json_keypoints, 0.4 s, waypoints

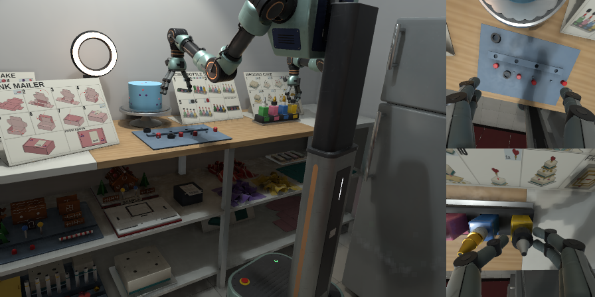R 484 -585 127, -7 -4 -100, -9 -100 4, 39, tips 0 -28 145, 12 27 147, -12 27 147. L 589 195 220, 0 0 -100, 0 -100 0, 126, tips 0 75 145, 12 -74 147, -12 -74 147. Base. Camera -655 1099 466, 68 -66 -32, -69 -73 6
{"right": {"points": [492.2, -580.2, 246.7, 486.7, -555.5, 125.8, 481.6, -613.9, 128.4], "thumb": [0.0, -28.4, 145.2], "index": [11.5, 27.4, 146.7], "middle": [-11.5, 27.4, 146.6]}, "left": {"points": [589.3, 195.1, 340.2, 589.2, 122.1, 220.1, 589.1, 268.2, 220.2], "thumb": [0.0, 75.1, 145.5], "index": [11.5, -74.1, 146.5], "middle": [-11.5, -74.1, 146.5]}, "base": [0.0, 0.0, 0.000]}

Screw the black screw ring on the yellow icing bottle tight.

{"right": {"points": [483.3, -576.2, 246.7, 460.3, -565.3, 125.8, 503.1, -605.6, 128.3], "thumb": [0.0, -28.5, 145.2], "index": [11.5, 27.9, 146.6], "middle": [-11.5, 27.0, 146.5]}, "base": [0.0, -0.1, 0.000]}
